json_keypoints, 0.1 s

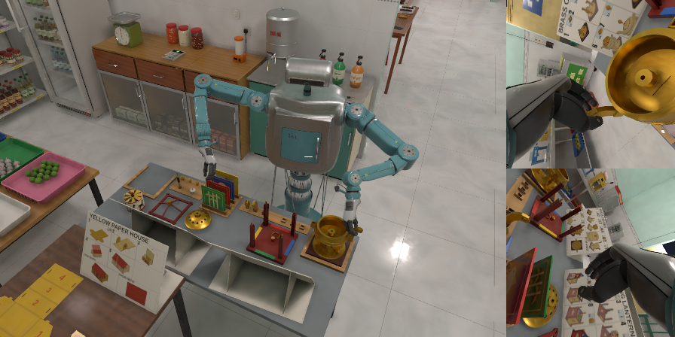R 432 -394 247, 38 -13 -92, 68 71 18, 28, tips 15 25 124, 20 68 125, 4 68 125. L 524 319 191, 8 43 -90, -98 19 0, 23, tips 15 -28 124, 21 -65 125, 4 -66 125. Base. Camera 1635 196 1404, -73 -22 -64, -28 96 -1
{"right": {"points": [386.0, -378.9, 357.4, 415.6, -411.2, 243.1, 447.8, -377.1, 251.8], "thumb": [14.9, 25.3, 124.0], "index": [20.5, 67.9, 124.9], "middle": [3.8, 68.0, 125.4]}, "left": {"points": [514.6, 267.4, 298.6, 503.5, 323.1, 190.7, 545.4, 315.0, 190.7], "thumb": [15.3, -27.9, 124.3], "index": [21.4, -65.4, 125.1], "middle": [4.1, -65.8, 125.4]}, "base": [0.0, 0.0, 0.000]}

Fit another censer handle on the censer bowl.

{"right": {"points": [386.0, -378.7, 357.4, 415.4, -411.1, 243.1, 447.9, -376.8, 251.9], "thumb": [14.9, 25.4, 124.0]}, "left": {"points": [514.6, 267.4, 307.6, 503.5, 323.1, 199.7, 545.3, 315.0, 199.7], "thumb": [15.0, -27.4, 124.3], "index": [21.4, -65.0, 125.2], "middle": [4.1, -65.9, 125.4]}, "base": [0.0, -0.1, 0.000]}
